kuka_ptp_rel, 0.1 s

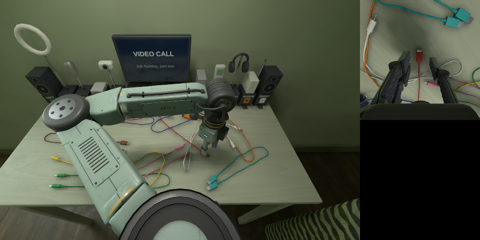R joints -51 92 81 138 -98 -93 41, 529 -105 71, 0 -3 -100, -78 62 -1, 38. Torso joints 607. Base. Head 0 50. Camera 233 0 573, 65 0 -76, 0 -100 0

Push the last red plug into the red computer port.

PTP_REL {A1 -0.34, A2 -0.49, A3 0.86, A4 -0.54, A5 0.51, A6 0.01, A7 1.05}
GRIP(28.1)
